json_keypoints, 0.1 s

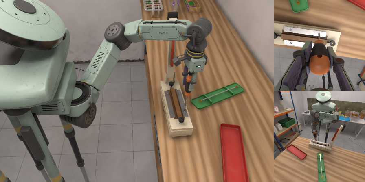R 683 82 235, 0 0 -100, 17 -99 0, 31. Base. Camera 443 -657 889, 2 73 -68, 100 -4 -1
{"arm": {"points": [683.2, 82.0, 355.2, 678.3, 106.7, 235.1, 687.0, 56.7, 235.2]}, "base": [0.0, 0.0, 0.000]}

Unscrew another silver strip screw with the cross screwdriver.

{"arm": {"points": [683.1, 82.0, 353.1, 670.8, 98.5, 233.1, 696.5, 65.8, 233.2]}, "base": [0.1, 0.2, 0.000]}
